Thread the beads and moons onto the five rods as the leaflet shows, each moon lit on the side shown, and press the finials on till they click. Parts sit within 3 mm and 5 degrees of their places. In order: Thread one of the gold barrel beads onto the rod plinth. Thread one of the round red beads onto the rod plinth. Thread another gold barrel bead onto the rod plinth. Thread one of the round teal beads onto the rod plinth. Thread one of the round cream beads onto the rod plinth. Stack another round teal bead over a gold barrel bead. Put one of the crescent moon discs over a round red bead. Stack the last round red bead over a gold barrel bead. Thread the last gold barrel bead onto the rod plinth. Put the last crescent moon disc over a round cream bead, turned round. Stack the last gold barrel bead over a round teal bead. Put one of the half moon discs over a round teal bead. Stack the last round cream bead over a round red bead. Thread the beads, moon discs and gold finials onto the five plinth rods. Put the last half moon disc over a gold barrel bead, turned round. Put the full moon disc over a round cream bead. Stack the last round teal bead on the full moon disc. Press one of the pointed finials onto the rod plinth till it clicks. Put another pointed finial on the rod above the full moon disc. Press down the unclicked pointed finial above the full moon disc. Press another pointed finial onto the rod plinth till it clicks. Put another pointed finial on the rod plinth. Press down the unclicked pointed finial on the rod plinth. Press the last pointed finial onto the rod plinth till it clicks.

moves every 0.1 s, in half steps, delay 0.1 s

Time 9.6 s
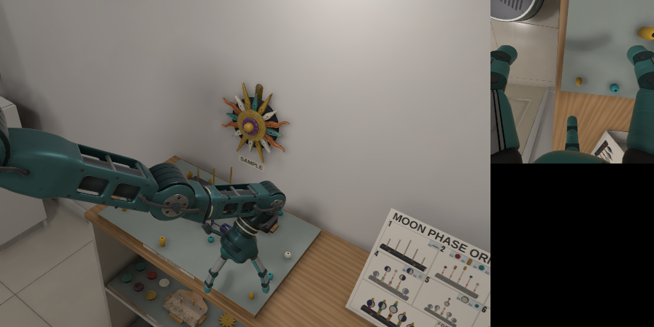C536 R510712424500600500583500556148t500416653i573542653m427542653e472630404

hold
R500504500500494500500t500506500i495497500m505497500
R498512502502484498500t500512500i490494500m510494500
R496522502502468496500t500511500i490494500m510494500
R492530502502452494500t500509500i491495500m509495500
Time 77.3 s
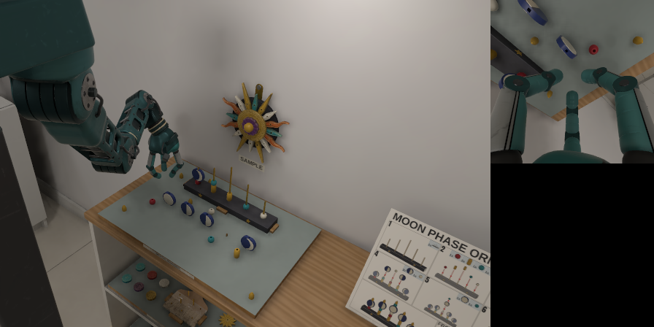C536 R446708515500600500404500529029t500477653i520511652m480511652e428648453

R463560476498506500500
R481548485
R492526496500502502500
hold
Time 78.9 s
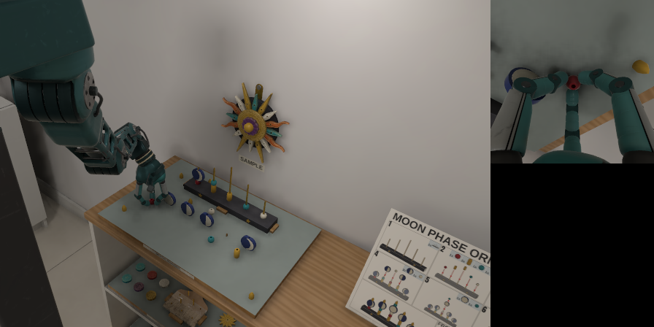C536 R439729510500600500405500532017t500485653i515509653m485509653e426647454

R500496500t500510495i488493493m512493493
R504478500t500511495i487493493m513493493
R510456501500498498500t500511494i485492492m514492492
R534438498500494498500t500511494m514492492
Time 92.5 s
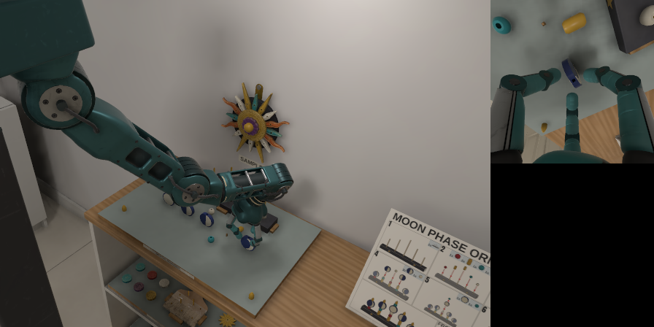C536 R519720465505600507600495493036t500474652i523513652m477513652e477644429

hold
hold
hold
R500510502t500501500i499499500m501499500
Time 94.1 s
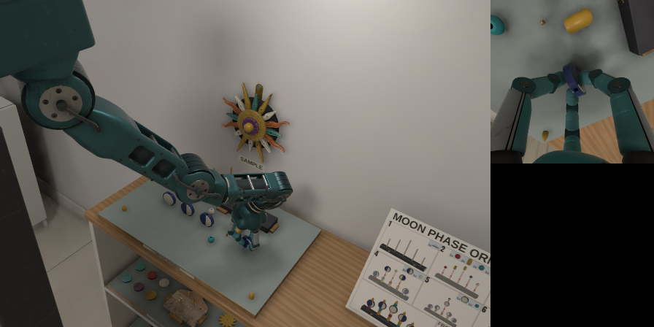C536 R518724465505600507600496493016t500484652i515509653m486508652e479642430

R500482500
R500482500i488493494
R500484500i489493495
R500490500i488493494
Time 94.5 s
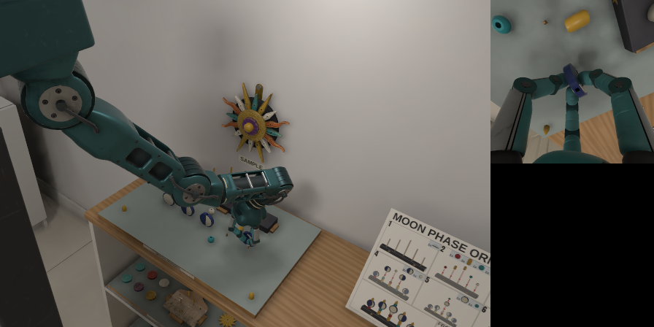C536 R518720465505600507600496493012t500488651i515509652m490506650e477644430

hold
hold
hold
R506494508500492498500t500509496i483490491m511494494
R511490517502480494500t500511495i481489489m513492492
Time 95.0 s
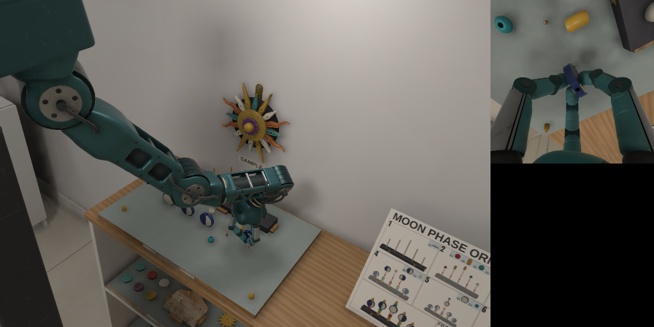C536 R518719465505600507600496494012t500488651i516509652m490506650e478643430

R519488527503464490500
R520488531501448488500t500508496m511494493
R520484533499438488500t500506497i482490490m509495495
R516484531497436488500t500505497i483490491m507496495
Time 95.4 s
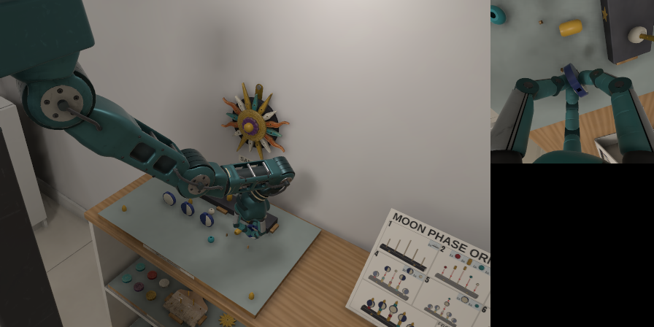C536 R522717470509599510598489518008t500491650i516509653m492505649e480639435

R513482527495434488500t500504497i484491491m506496496
R511480523495434490500t500504498i485491492
R507478518492434492500t500504498m505497497
R505476516490434491500i484491491m507496496
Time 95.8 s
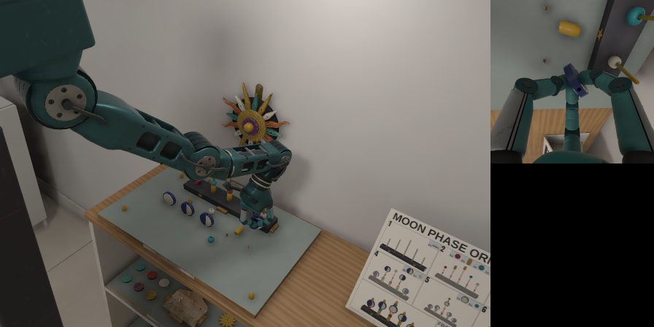C536 R525714476512599512577483562008t500490650i516509653m492504649e481633442

R503476516490434491500t500505497
R503476514490432493500
R503474514488432495500
R503474514488434495500
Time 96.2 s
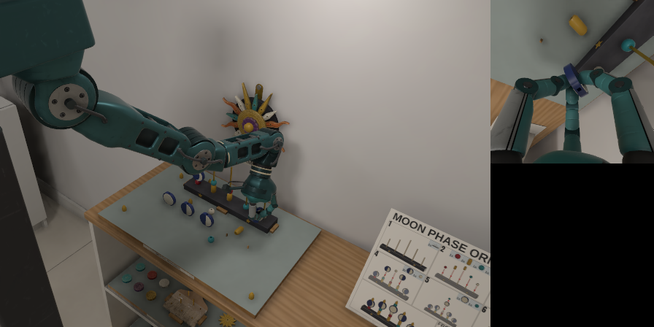C536 R526708479511599511530486594008t500490649i516509653m492504649e477634447

R505474516490434497500
R505476516490434497500
R507478518490434499500i483490491
R507480520490434499500t500504498
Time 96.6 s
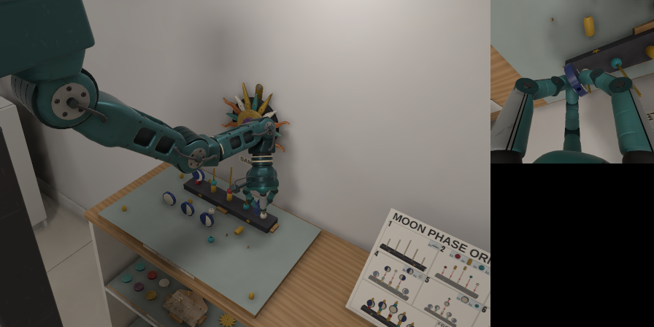C536 R527702483508599508482494598007t500492649i517510653m493504649e473635449

R511478525492432500500i482490490
R511480525492432500500m506496496
R511480525492432500500
R511482525494434502500
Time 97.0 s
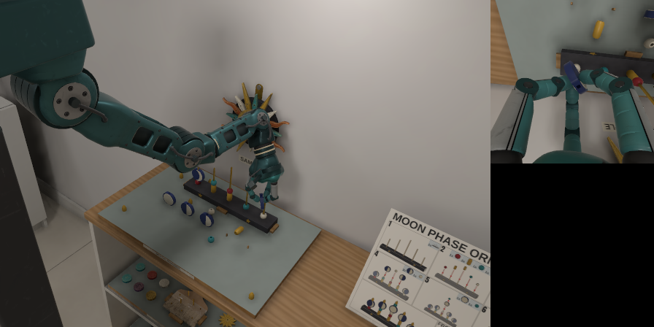C536 R529698487505600505441499581007t500492648i517510653m493504648e472636450

R509484524494434502500
R509484524496434502500
R507486522496434502500
R505488518496440502500
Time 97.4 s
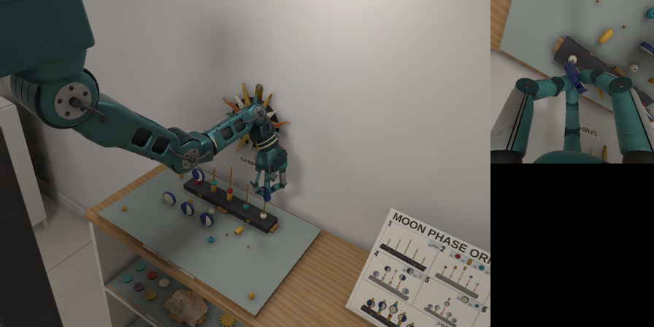C536 R531694493501600501407501538007t500492648i517510653m493504648e470637449

R503494514498454502500
R502496508500470500500i483490491
R500500502500484500500
hold
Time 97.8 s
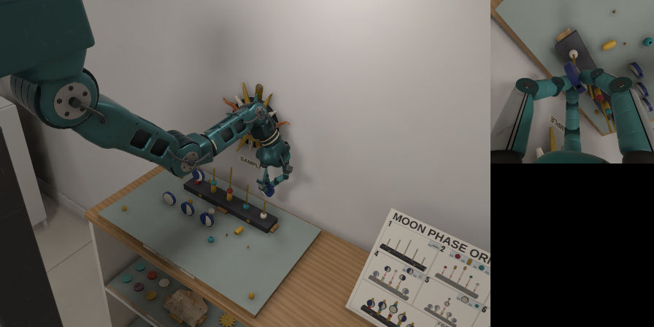C536 R532693496500600500400500508007t500492648i517510653m493504648e470638448

hold
R500500500
hold
R500508500e500510500
R500522500e500524500
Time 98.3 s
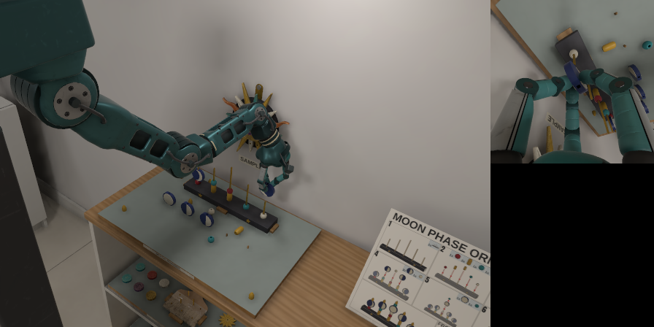C536 R532694496500600500400500507007t500492648i517510653m493504648e470639448

R498530500e500530500
R500522500e500524500
R500510500
hold
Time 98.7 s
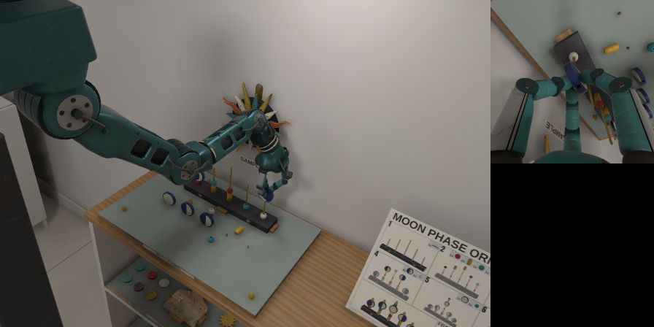C536 R532698496500600500400500507007t500492648i517510653m493504648e470644448

hold
hold
hold
R500500502500502500500
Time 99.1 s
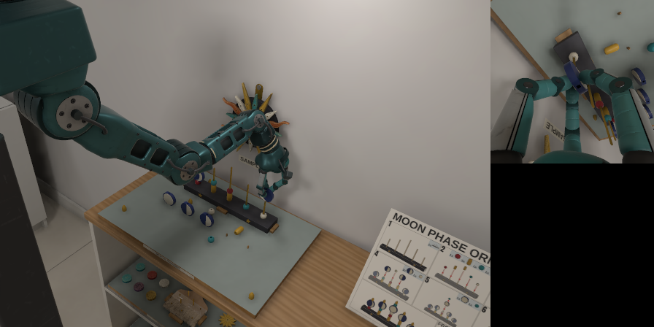C536 R532698496500600500400500507007t500492648i517510653m493504648e470644448

R500500504500504500500
R498500504500506500500
R498502502
hold
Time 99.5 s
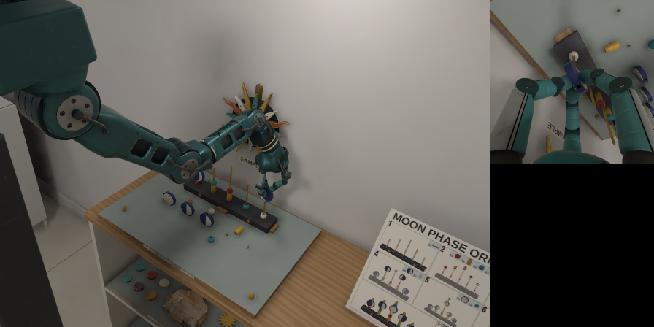C536 R532699496500600500401500510007t500492648i517510653m493504648e470643449

R500506500
R500510500
R500512500
R500512500
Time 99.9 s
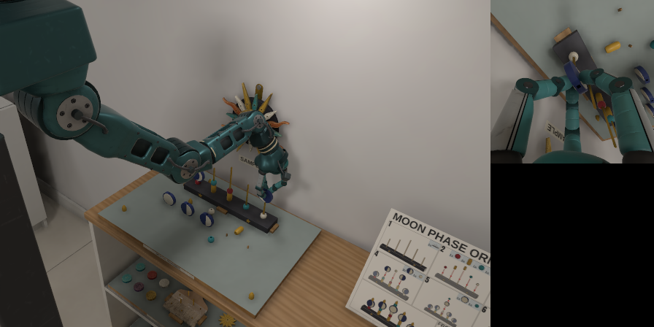C536 R532700496500600500401500510007t500492648i517510653m493504648e470643449

R500508500
R500504500
hold
hold
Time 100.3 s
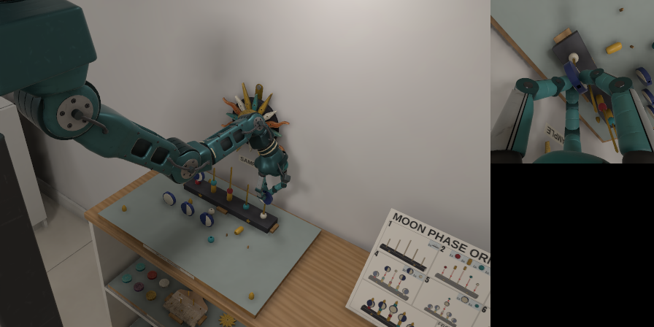C536 R532702496500600500401500510007t500492648i517510653m493504648e470643449

R500518500
R502538502
R504550502
R502552502
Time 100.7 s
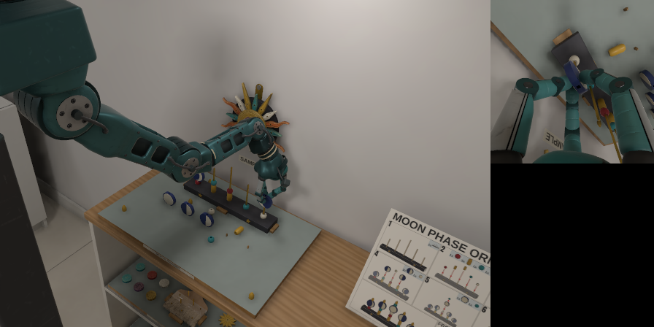C536 R532708496500600500401500510007t500492648i517510653m493504648e471642450

R500538500
R500518500t500503499m505497497
R498506500t500498500i488493494m500500499
R498502500t500490502i497498497m492505502
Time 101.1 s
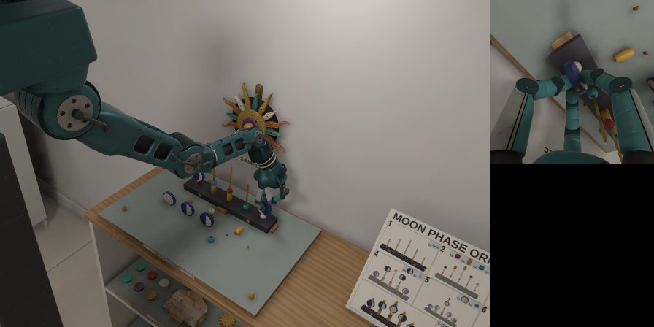C536 R532713496500600500401500510007t500491649i517510653m493504648e472640451

Rt500485503i503502499m486508504
Rt500486504i505503500m486508505
Rt500490502m489506503
Rt500497501m496502501
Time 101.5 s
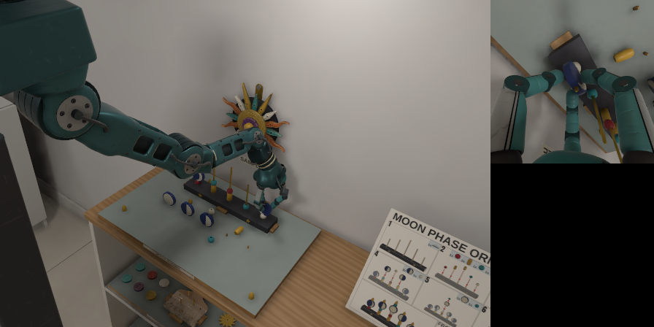C536 R532714496500600500401500510032t500475653i520512652m479512653e471641451

Ri501500500
hold
Rt500501500m501499500
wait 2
R502480500t500498500i502501500m498501500
R500460500502504498500
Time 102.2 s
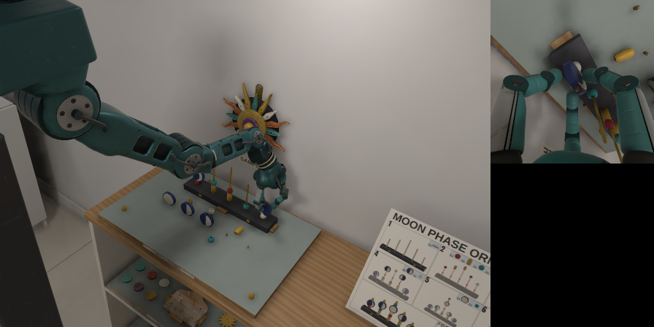C536 R532713496500600500401500510032t500476653i521512652m479512653e471641450

R494462496506522494500t500498500
R486478491510542493500
R484490491514556493500
R482496491518564493500
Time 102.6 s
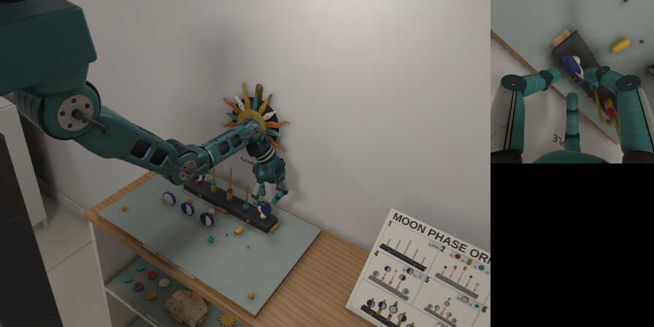C536 R531706495505600505405503531037t500473653i523513652m477513653e467645448

R482500491522566493500
R485502489522564495500
R485500489524564497500
R485500489526564499500
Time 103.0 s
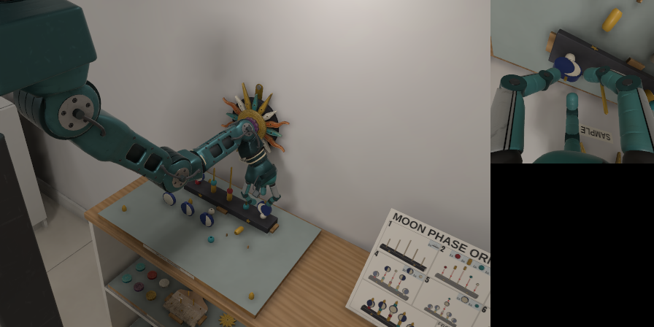C536 R528706494514598516426499568037t500473653i523513652m477513653e465648446

R485502489528562501500
R485502489530562504500
R485504489532562506500
R487506489534560506500
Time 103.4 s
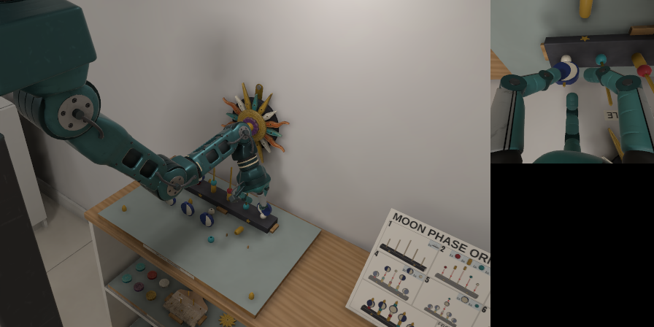C536 R525706492524593527465482592037t500473653i523513652m477513653e462652442

R485508489536558508500
R485508489535556512500
R487508487537556514500
R487510487539554514500
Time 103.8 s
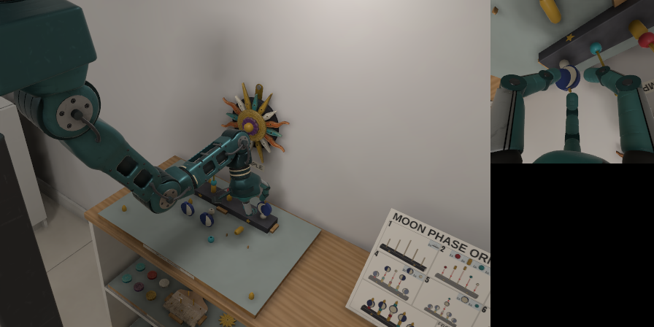C536 R521708490534585539513454588037t500473653i523513652m477513653e458658434

R485512487541552516500
R485512489543552518500
R487512489545550518500
R487512487545548520500
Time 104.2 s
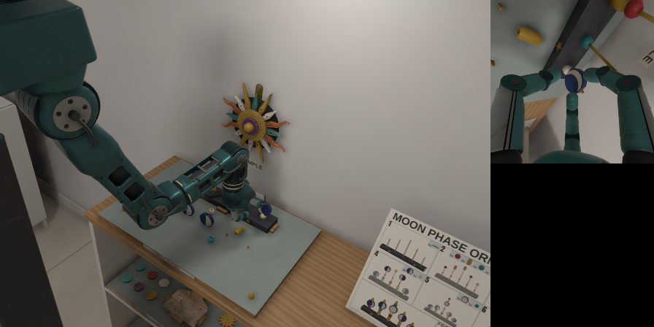C536 R518710488542576550550435558037t500473653i523513652m477513653e453663424

R485512487547546523500
R485514489549544523500
R487516489549542525500
R487516487551538527500
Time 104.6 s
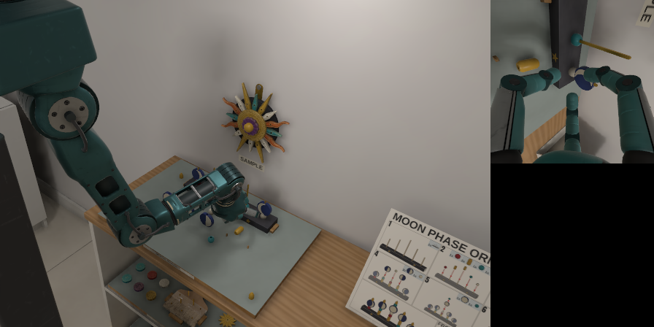C536 R515713485549565559573433513037t500473653i523513652m477513653e446667415

R485518487549536527500
R487522489547532524500
R490526491535522518500
R494528494523514513500
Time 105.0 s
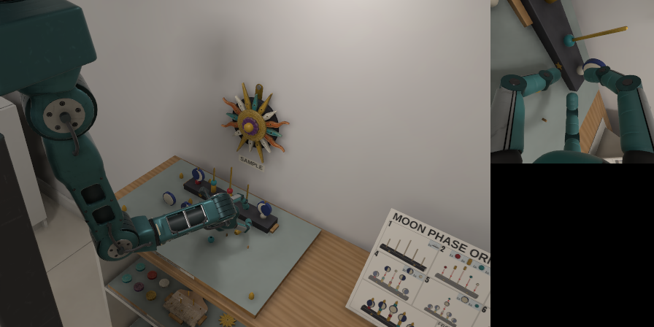C536 R513716484553554565582449476037t500473653i523513652m477513653e440668409

R496518498512508507500
hold
hold
hold
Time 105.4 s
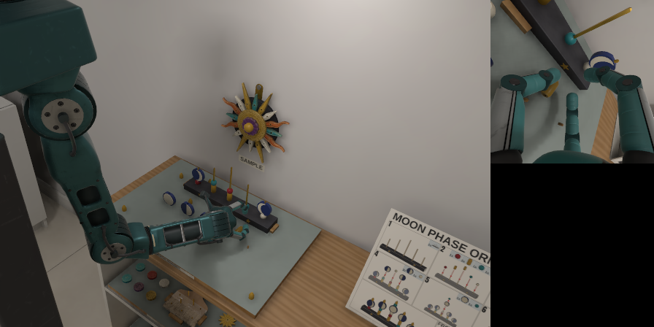C536 R512719483555550567583457465037t500473653i523513652m477513653e438669408

hold
R500512500500498500500t500503500i498499500m502499500
R500526502t500504499i496498499m505497498
R500536502t500502500i498499500m502499500
R498536500
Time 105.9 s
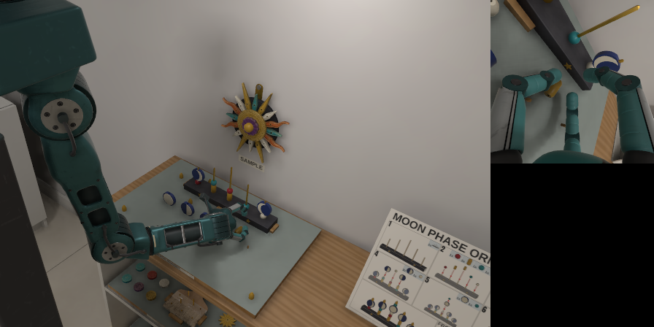C536 R512723483554550567583457465031t500476652i521512652m479512652e440668409

R500526500
R500514500
hold
hold
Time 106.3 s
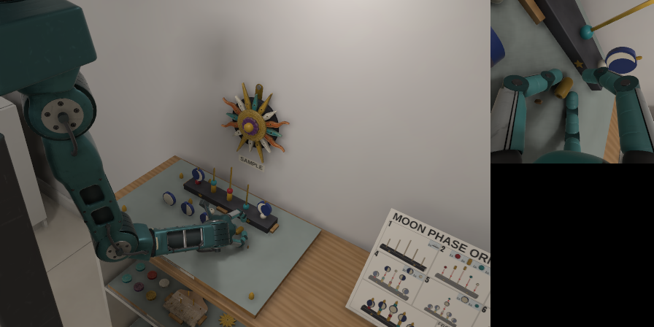C536 R512728483554550568583457465032t500476653i521512652m479512653e441668409

R500502500500500500500t500503500i498499500m503498500
Rt500505500i496498500m505497500
Rt500505500i496498500
Rt500505500i496497500m505497500
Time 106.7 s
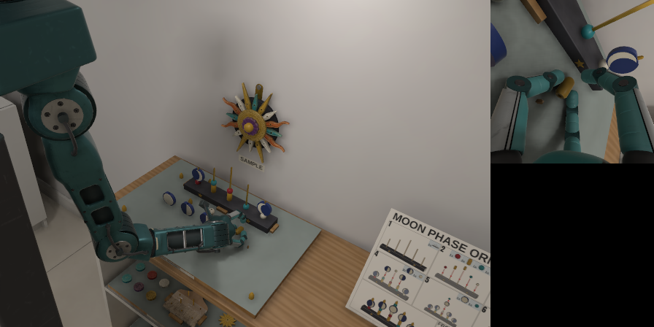C536 R512728483554550568583457465025t500480653i519511652m482510653e441668409

Rt500504500i496497500
Rt500505498i494496497m507496497
Rt500509495i489494494m513493493
Rt500509495i490494494m513492492
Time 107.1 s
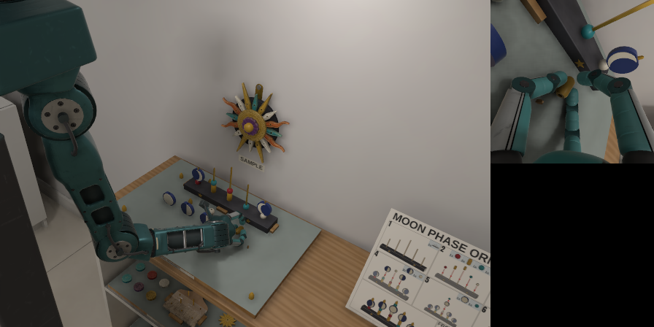C536 R512728483554550568583457465016t500483652i513507651m485509653e441668409

Rt500507496i495497497m511494494
Rt500508497i498499499m511494494
Rt500508496
Rt500509496i499499499m512493493
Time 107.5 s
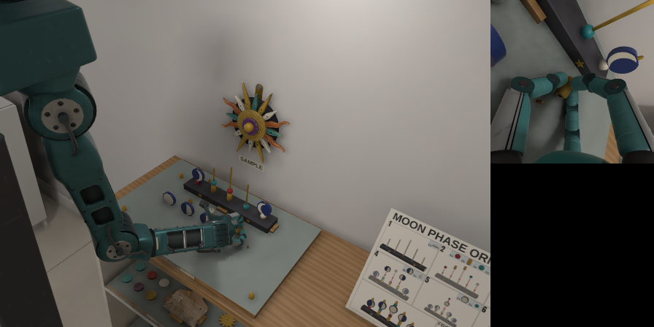C536 R512728483554550568583457465010t500484652i506503647m486508652e441668409

hold
R500496500m511493494
R500484500498498498500
R500470502492494494500
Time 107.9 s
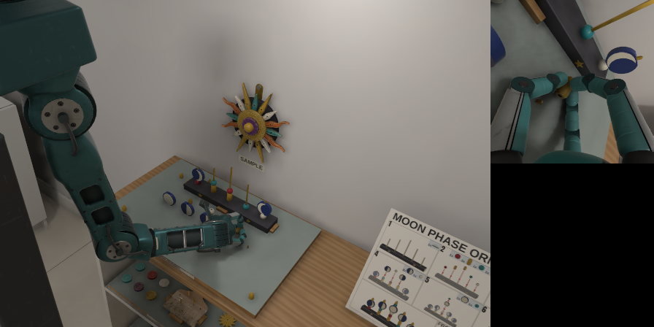C536 R512727483554550568583456466009t500484652i505503646m486508652e440668409

R502464506479484483500
R501464512467476472500
R503468514460472468500
R503470516456468466500
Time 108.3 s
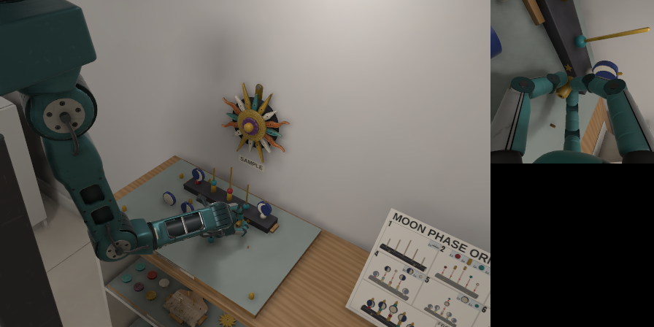C536 R512719485553555565577437490009t500484652i505503646m486508652e440668411

R505472516456466466500
R503474516456464468500
R503474516456464470500
R503474516458462470500
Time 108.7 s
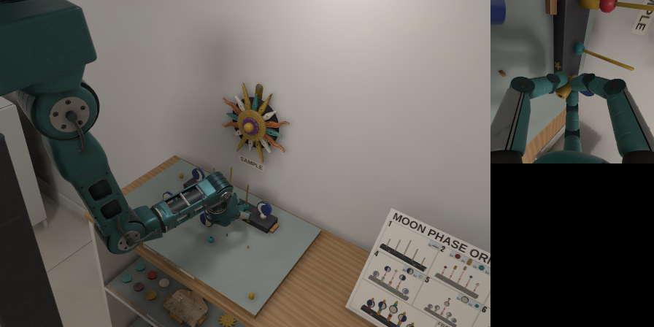C536 R513714488551563559557424532009t500484652i505503646m486508652e444667416

R503476516458462470500
R503476516458462470500
R503476516457460472500
R501476516457458472500
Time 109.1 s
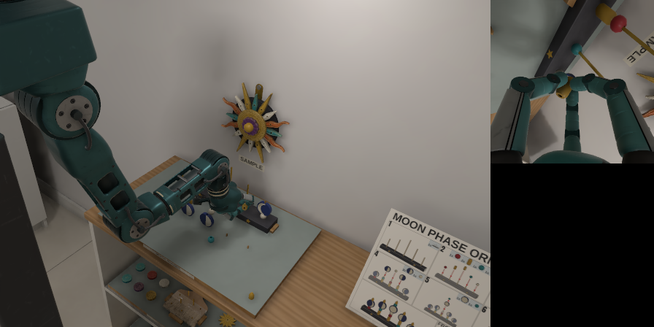C536 R514709491549569553525430567009t500484652i505503646m486508652e446665423

R503474516459458474500
R503474514459458474500
R503476514459456474500
R501478514459456476500
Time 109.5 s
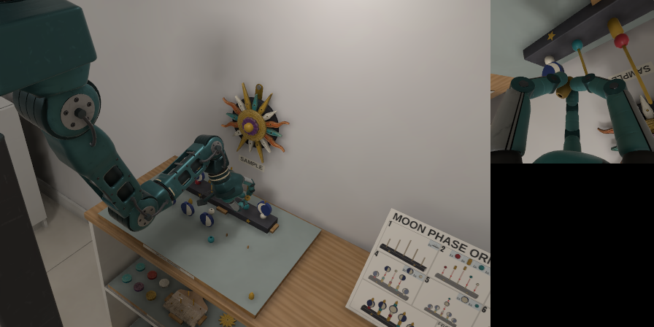C536 R514704494547574548492450586009t500484652i505503646m486508652e447663428

R501478514459454478500
R503476516461454478500
R501478516461452478500
R501480516461452480500
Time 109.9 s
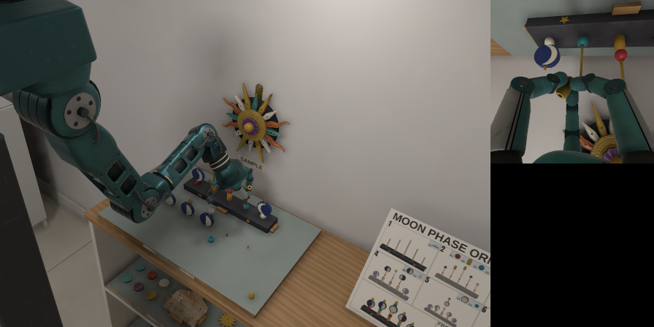C536 R514699497544580540451485586009t500484652i505503646m486508652e447662434

R501482516463452482500
R501482516465450482500
R501486516465452484500
R499488514469456486500
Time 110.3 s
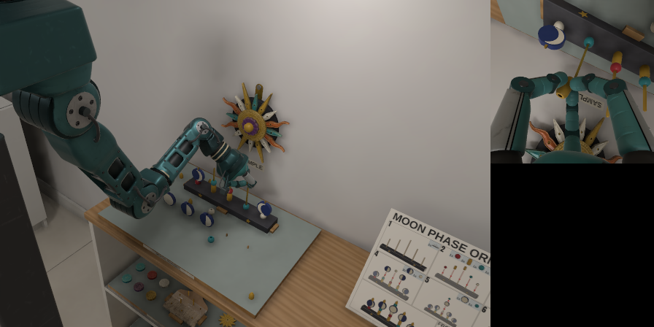C536 R515696500542584534426510567009t500484652i505503646m486508652e446661435

R499492512477464489500
R500498508484476493500
R500500504492488496500
hold
